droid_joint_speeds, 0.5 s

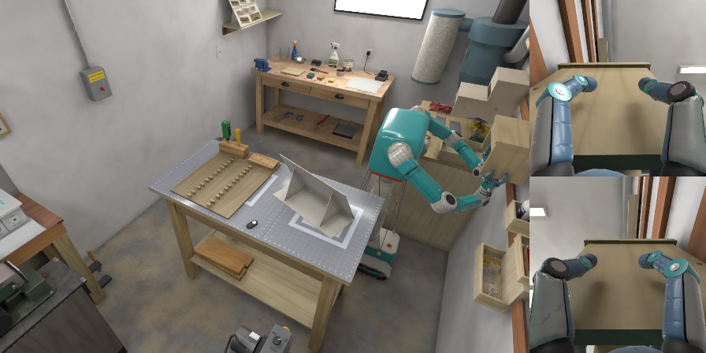R joints 57 27 -64 71 -118 -100 -9, 499 -147 1179, -1 -1 100, 73 68 1, 65, tips 0 -39 123, 39 0 123, 0 39 123, -39 0 123. L joints 60 25 -68 67 -115 -102 -5, 508 137 1179, -1 0 100, -69 73 -1, 65, tips 0 40 123, 39 0 123, 0 -39 123, -40 0 123. Torso joints 450. Base. Camera 22 -1784 2123, -37 68 -63, 88 48 0

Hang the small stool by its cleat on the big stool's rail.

[-0.21, 0.20, -0.04, 0.69, -0.15, 0.14, -0.43, 0.48, 0.000, 0.000, 0.000, 0.000, 0.000, 0.000, 0.000, 0.000, 0.000, 0.000, 0.000, 0.000, -0.20, 0.24, -0.04, 0.74, -0.16, 0.11, -0.45, 0.47, 0.000, 0.000, 0.000, 0.000, 0.000, 0.000, 0.000, 0.000, 0.000, 0.000, 0.000, 0.000, 0.000, 0.000, 0.000, 0.000]
